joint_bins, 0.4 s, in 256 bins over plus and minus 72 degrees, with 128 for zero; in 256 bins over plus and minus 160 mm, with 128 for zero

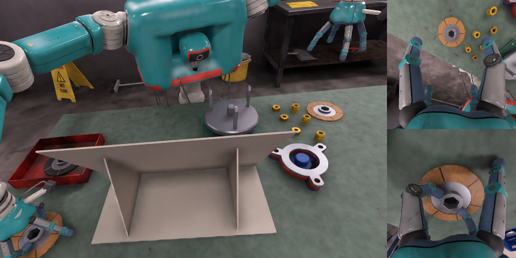R joints 71 72 -91 58 108 -69 15, 508 -570 5, 0 0 -100, 95 -31 0, 37, tips 0 -26 111, 86 0 117, 0 24 110, -89 0 114. L joints 108 94 -93 118 -68 88 10, 375 376 226, -1 0 -100, 84 -54 -1, 126, tips 0 72 123, 72 0 124, 0 -72 123, -73 0 123. Torso joints 404. Base. Camera 854 -246 490, -74 21 -64, 34 94 -9

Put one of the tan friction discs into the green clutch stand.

130 130 129 130 127 125 128 44 128 128 128 126 128 129 128 128 128 134 128 131 128 128 128 128 128 128 128 255 128 128 128 128 128 128 128 128 128 128 128 128 128 128 128 128
